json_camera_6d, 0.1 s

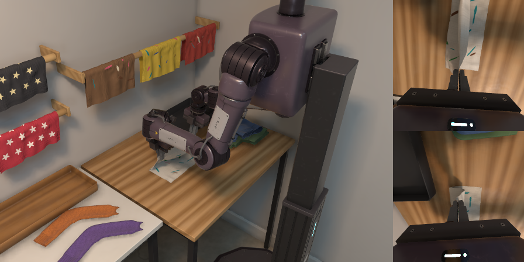R -18 19 1677, -18 83 53, 78 45 -44, 2. L -147 104 1526, -3 72 69, 78 45 -44, 3. Base. Camera 1822, 3 -84 -54
{"right": {"position": [-0.018, 0.019, 1.677], "rotation": [0.602, -0.331, 0.727, 0.778, 0.447, -0.441], "gripper": 0.002}, "left": {"position": [-0.147, 0.104, 1.526], "rotation": [0.625, -0.525, 0.577, 0.780, 0.447, -0.439], "gripper": 0.003}, "base": [0.000, 0.000, 0.000]}

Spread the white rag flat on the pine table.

{"right": {"position": [-0.032, 0.005, 1.680], "rotation": [0.592, -0.327, 0.737, 0.780, 0.462, -0.422], "gripper": 0.000}, "left": {"position": [-0.160, 0.088, 1.527], "rotation": [0.626, -0.513, 0.587, 0.778, 0.467, -0.421], "gripper": 0.006}, "base": [0.000, 0.000, 0.000]}
